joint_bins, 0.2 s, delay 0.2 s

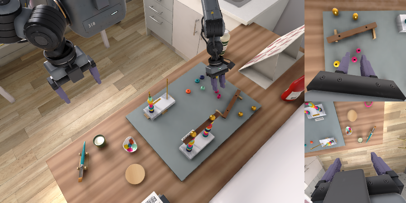R joints 148 -6 142 69 84 67 -128, 530 -313 432, 0 0 -100, 0 -100 0, 94. L joints 102 40 -122 85 -41 -4 -58, 668 251 67, 48 -13 -87, -27 -96 0, 34. Torso joints 650. Base. Camera 949 -357 894, -44 31 -84, 64 77 -6

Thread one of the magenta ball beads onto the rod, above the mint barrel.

128 128 128 128 128 128 128 255 128 128 128 128 128 128 128 92 128 128 128 128
